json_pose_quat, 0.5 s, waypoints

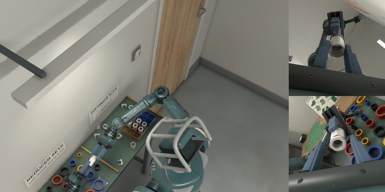R 442 102 217, 0 94 -34, 81 -20 -55, 52. L 445 149 200, -1 -94 33, 28 32 91, 29. Base. Camera -111 683 1764, 29 -55 -78, -83 -55 8
{"right": {"position": [0.442, 0.102, 0.217], "rotation": [0.512, -0.729, -0.373, -0.260], "gripper": 0.052}, "left": {"position": [0.445, 0.149, 0.200], "rotation": [0.809, 0.571, 0.079, -0.117], "gripper": 0.029}, "base": [0.000, 0.000, 0.000]}

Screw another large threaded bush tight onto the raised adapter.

{"right": {"position": [0.443, 0.101, 0.216], "rotation": [0.305, -0.439, -0.691, -0.485]}, "left": {"position": [0.444, 0.150, 0.201], "rotation": [0.637, 0.450, 0.358, -0.513], "gripper": 0.025}}
